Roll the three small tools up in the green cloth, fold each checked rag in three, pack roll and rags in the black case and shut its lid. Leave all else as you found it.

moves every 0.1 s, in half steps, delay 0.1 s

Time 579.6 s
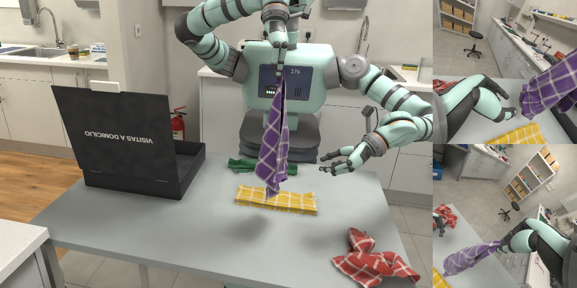C526 R533541439500600500482500402000t512535606i515543606m506537554e480523503 L567598434418543538529475592012t513478604i513444605m505463562e665590487

R494498492500532500500 L494492496488496501500
R494496494500532500500 L494492496490494501500
R494496494498530500500 L494492494490494501500
R494496494498530500500 L494492496488496501500
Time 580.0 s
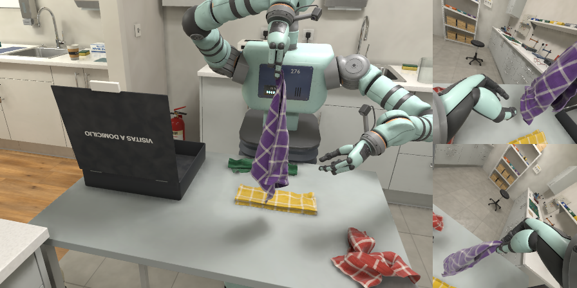C526 R532541437500600500459500409000t512535606i515543606m506537554e486519504 L566597432416545531526483595012t513478604i513444605m505463562e664591487

R496496496500530500500 L494492498490496501500
R496496498500530500500 L494492498492496502500
R498498500500532500500 L492494498492498502500
R498498500500532500500 L492494500492498502500
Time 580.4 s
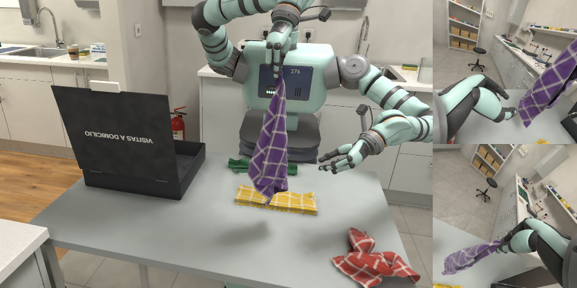C526 R531541435500600500438500421000t512535606i515543606m506537554e493515504 L565596430415546525524490597012t513478604i513444605m505463562e664592488

R498496500498530500500 L492494500492496502500
R498496502498530500500 L492494500492496502500
R498496502500530502500 L492494502492498500500
R498498502500526502500 L494494502494498500500
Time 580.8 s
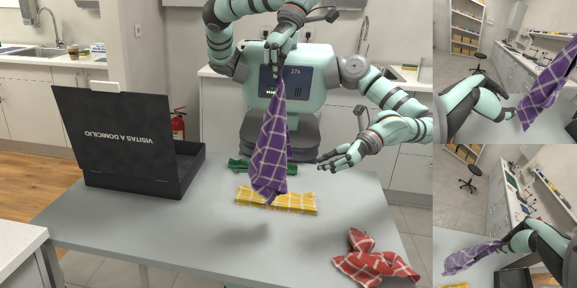C526 R531541434500600499421500439000t512535606i515543606m506537554e502513504 L563596430414547521522497598012t513478604i513444605m505463562e663594488

R498498502500522500500 L496496500496498502500
R496498502500516500500 L496496502496498502500
R498498504500510500500 L496496502
R498496504500506500500t501512496
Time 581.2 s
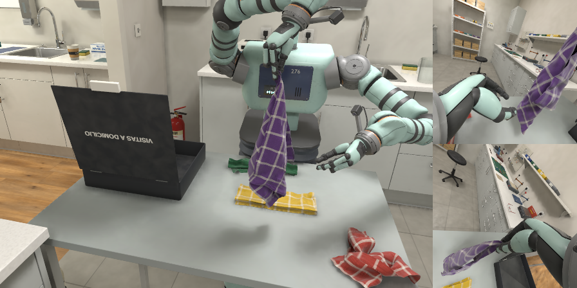C526 R531541434500600500413500451000t513535606i515543606m506537554e507513504 L563596429413547518520500598012t513478604i513444605m505463562e662594488

hold
hold
hold
hold
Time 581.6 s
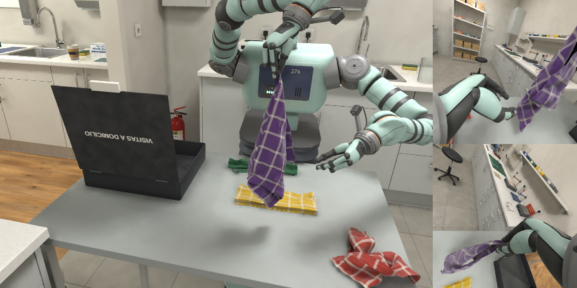C526 R531541434500600500412500453000t513535606i515543606m506537554e507513504 L563595429413547518520500598012t513478604i513444605m505463562e662594488

R498498506
R496500506
hold
hold
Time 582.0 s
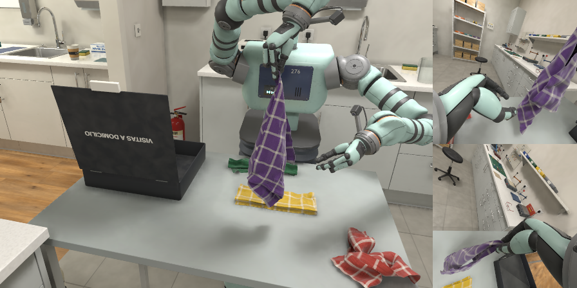C526 R531542434500600500412500453000t513535606i515543606m506537554e507513504 L563596429413547518520500598012t513478604i513444605m505463562e662595488

R498496504
hold
hold
hold
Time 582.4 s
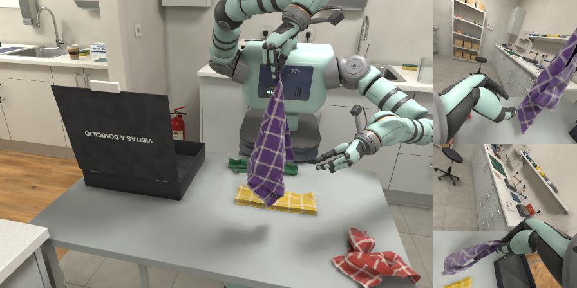C526 R531541434500600500412500453000t513535606i515543606m506537554e507513504 L563596429413547518520500598012t513478604i513444605m505463562e662594488

hold
hold
hold
hold
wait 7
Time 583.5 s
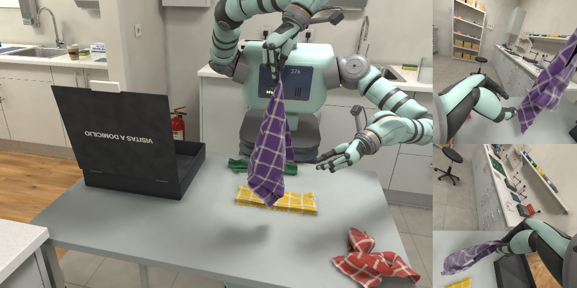C526 R531541434500600500412500453000t513535606i515543606m506537554e507513504 L563596429413547518520500598012t513478604i513444605m505463562e662594488

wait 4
L492494506
L488492507
L484492507
L479490509
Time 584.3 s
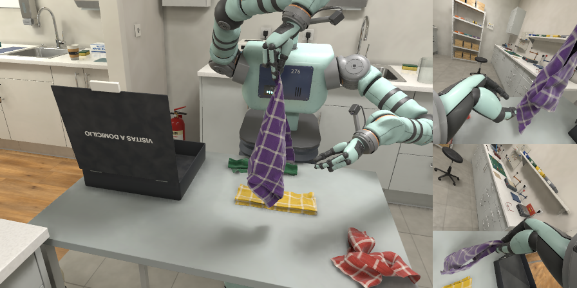C526 R531541434500600500412500453000t513535606i515543606m506537554e507513504 L561595430413547518520500598012t513478604i513444605m505463562e661595487

L475488511
L471486512
L467486514
L467486512
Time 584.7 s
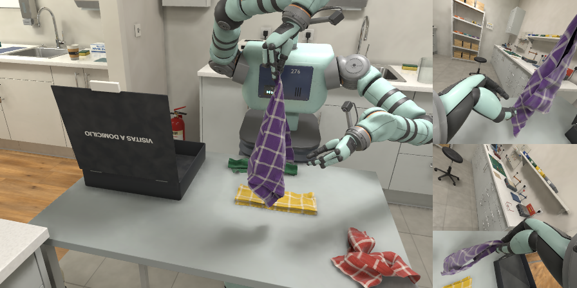C526 R531541434500600500412500453000t513535606i515543606m506537554e507513504 L555593431413547518520500598012t513478604i513444605m505463562e657595484

L469490512
L469496512
L469500510
L471506508
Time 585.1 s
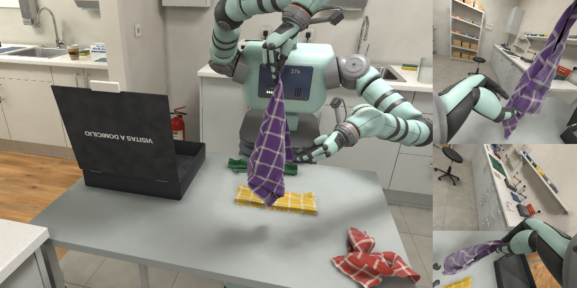C526 R531541434500600500412500453000t513535606i515543606m506537554e507513504 L549592433413547518520500598012t513478604i513444605m505463562e652596482

L473508508
L477508509
L484506507
L490502505
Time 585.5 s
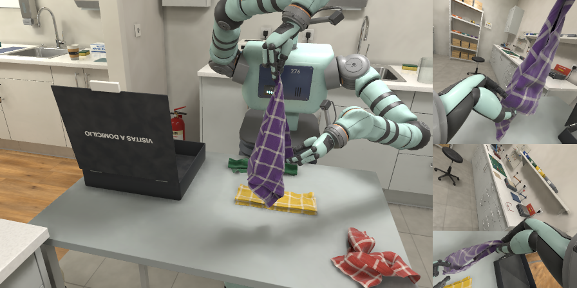C526 R531541434500600500412500453000t513535606i515543606m506537554e507513504 L543594435413547518520500598012t513478604i513444605m505463562e648599482

L494500504
hold
hold
hold
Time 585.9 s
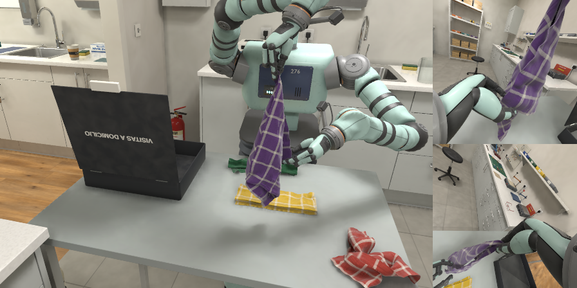C526 R531541434500600500412500453000t513535606i515543606m506537554e507513504 L542595435413547518520500598012t513478604i513444605m505463562e648599482

hold
hold
hold
hold
hold
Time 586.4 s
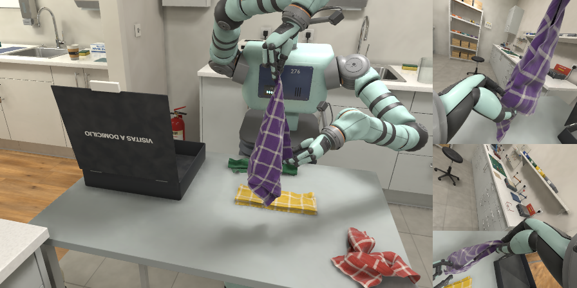C526 R531541434500600500412500453000t513535606i515543606m506537554e507513504 L542595435413547518520500598012t513478604i513444605m505463562e648599482

hold
hold
hold
hold
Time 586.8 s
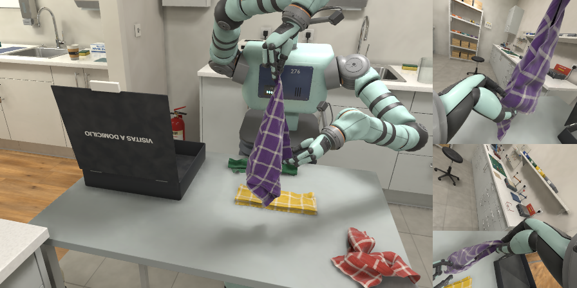C526 R531541434500600500412500453000t513535606i515543606m506537554e507513504 L543595435413547518520500598012t513478604i513444605m505463562e648599482

hold
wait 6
Lt500495500i500505500
L498496504
Li500505500
